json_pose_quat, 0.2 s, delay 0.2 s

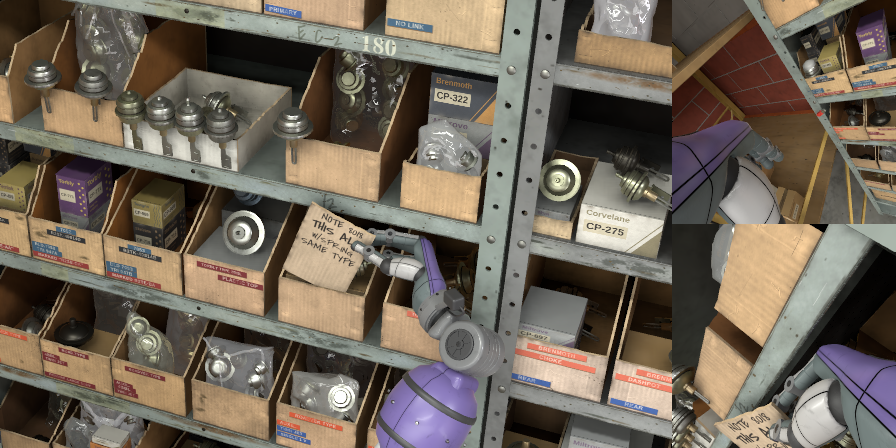R 199 -628 187, 70 71 11, 68 -70 23, 0, tips 16 40 124, 26 52 126, 4 52 125, -10 43 56. L 355 -5 179, 0 0 -100, -100 0 0, 96, tips 15 12 123, 21 -106 124, 4 -106 125, -13 -107 122. Camera -993 -27 1028, 77 -36 -52, -41 -91 3
{"right": {"position": [0.199, -0.628, 0.187], "rotation": [0.208, -0.582, -0.327, -0.715], "gripper": 0.000, "thumb": [0.016, 0.040, 0.124], "index": [0.026, 0.052, 0.126], "middle": [0.004, 0.052, 0.125], "ring": [-0.010, 0.043, 0.056]}, "left": {"position": [0.355, -0.005, 0.179], "rotation": [0.000, -0.707, 0.707, 0.000], "gripper": 0.096, "thumb": [0.015, 0.012, 0.123], "index": [0.021, -0.106, 0.124], "middle": [0.004, -0.106, 0.125], "ring": [-0.013, -0.107, 0.122]}}

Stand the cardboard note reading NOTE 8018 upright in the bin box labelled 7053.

{"right": {"position": [0.180, -0.620, 0.195], "rotation": [0.181, -0.504, -0.356, -0.766], "thumb": [0.018, 0.072, 0.109], "index": [0.018, 0.034, 0.117], "middle": [0.005, 0.041, 0.118]}}
